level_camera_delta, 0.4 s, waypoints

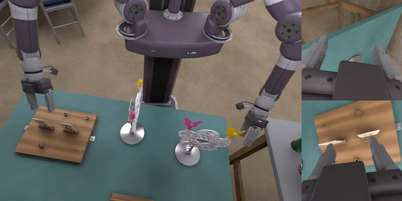R -406 657 370, 3 84 -55, -97 16 19, 71. L 471 732 285, -26 76 -60, -30 -65 -70, 92. Base. Camera 829, 5 84 54, 100 -6 0

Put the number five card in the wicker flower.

R463540498494496518500 L500500500 B500500500
